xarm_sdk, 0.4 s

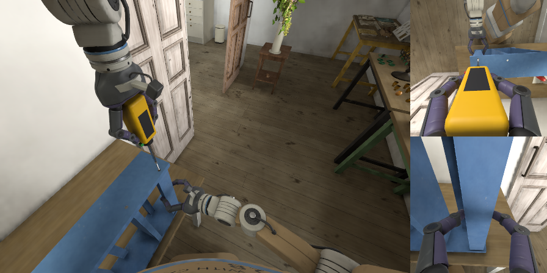R 351 122 211, 43 84 -34, 89 -46 0, 45, tips 0 -31 146, 0 30 146. L 353 128 534, -2 -3 -100, -88 47 0, 35, tips 0 25 145, 0 -26 146. Base. Camera 93 -2 802, 66 -2 -75, -4 -100 0
right.set_servo_cartesian([351.4, 121.6, 211.4, -179.8, -70.0, 62.6])
right.set_gripper_position(301)
right.move_thumb(0.0, -30.9, 145.6)
right.move_index(0.0, 30.4, 146.2)
left.set_servo_cartesian([352.6, 127.6, 534.5, 179.8, -1.7, -118.2])
left.set_gripper_position(233)
left.move_thumb(0.0, 24.8, 145.0)
left.move_index(0.0, -26.3, 146.1)
base.move(0.0, 0.0, 0.0)

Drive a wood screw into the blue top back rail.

right.set_servo_cartesian([351.3, 121.9, 211.5, -179.8, -70.0, 62.6])
right.set_gripper_position(200)
right.move_thumb(0.0, -19.3, 142.7)
right.move_index(0.0, 14.3, 142.2)
left.set_servo_cartesian([353.2, 127.9, 521.0, 179.6, -1.3, -118.2])
left.set_gripper_position(133)
left.move_thumb(0.0, -11.3, 127.0)
left.move_index(0.0, 26.6, 112.1)
base.move(-0.1, 0.0, 0.0)
